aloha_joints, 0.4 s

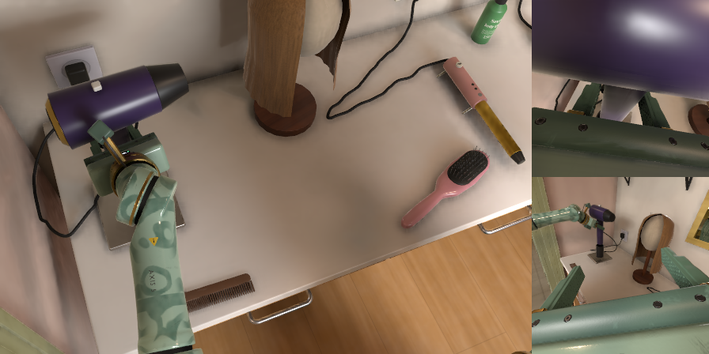R joints 54 34 -33 138 -131 58 -21, 400 0 1235, 35 94 -7, 89 -31 33, 110. L joints -5 72 26 89 65 -52 -143, 513 689 1085, 80 37 -48, 42 -91 0, 51. Torso joints 337. Camera 21 506 1829, 48 -7 -87, -6 -100 5
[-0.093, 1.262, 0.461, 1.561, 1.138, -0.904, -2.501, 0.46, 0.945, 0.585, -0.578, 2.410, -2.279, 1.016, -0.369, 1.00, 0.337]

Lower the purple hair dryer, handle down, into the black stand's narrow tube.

[-0.096, 1.230, 0.432, 1.551, 1.093, -0.854, -2.512, 0.10, 0.944, 0.586, -0.577, 2.411, -2.278, 1.015, -0.369, 1.00, 0.337]
